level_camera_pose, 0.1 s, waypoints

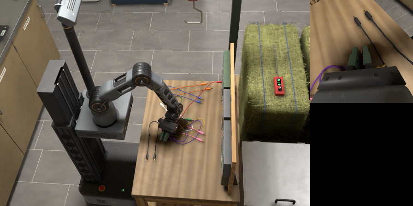R -133 1790 1107, -40 54 -74, -88 -1 47, 12. Base. Camera 1812, -8 79 60, 99 10 0
R467947527460554426412499547012 B500500500

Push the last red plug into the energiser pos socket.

R466947526459552425412499547000 B500500499
